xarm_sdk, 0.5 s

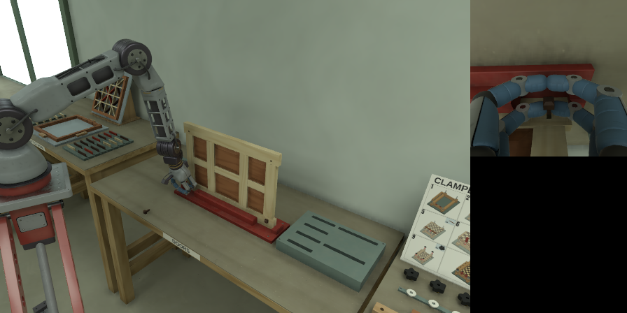R 269 -572 32, 12 -28 -95, 92 39 0, 0, tips 19 -8 130, 18 5 130, -18 9 132, -18 -9 131. Base. Camera -993 -146 872, 79 -42 -45, -46 -89 1
arm.set_servo_cartesian([268.6, -572.0, 31.9, 179.9, 17.8, 113.2])
arm.set_gripper_position(0)
arm.move_thumb(18.9, -7.9, 130.0)
arm.move_index(18.4, 5.2, 130.1)
arm.move_middle(-18.4, 9.2, 131.6)
arm.move_ring(-18.4, -9.4, 131.3)
base.move(0.0, 0.0, 0.0)

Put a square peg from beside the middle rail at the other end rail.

arm.set_servo_cartesian([260.6, -553.7, 32.4, 179.9, 17.7, 113.2])
arm.move_thumb(18.9, -6.7, 129.1)
arm.move_index(18.4, 3.0, 128.9)
arm.move_middle(-18.4, 4.2, 129.0)
arm.move_ring(-18.4, -4.8, 128.8)
base.move(0.0, 0.1, 0.0)
